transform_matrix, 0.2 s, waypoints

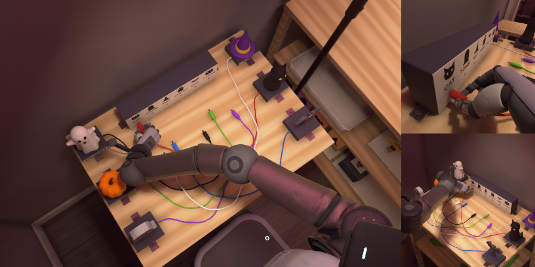R 625 22 37, 66 0 -75, 0 -100 0, 1, tips 14 30 104, 13 50 105, 5 38 53, -9 36 47. Base. Camera 270 95 1064, 21 -19 -96, -63 -77 1
matrix: 0.754 0.001 0.657 0.625 -0.001 -1.000 0.002 0.022 0.657 -0.003 -0.754 0.037; gripper: 0.001; thumb: 0.014 0.030 0.104; index: 0.013 0.050 0.105; middle: 0.005 0.038 0.053; ring: -0.009 0.036 0.047
base: 0.000 0.000 0.000

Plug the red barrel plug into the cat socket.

matrix: 0.749 0.036 0.662 0.633 0.028 -0.999 0.022 0.022 0.662 0.003 -0.749 0.036; gripper: 0.000; thumb: 0.018 0.055 0.092; index: 0.018 0.024 0.092; ring: -0.009 0.035 0.047
base: 0.000 0.000 0.001
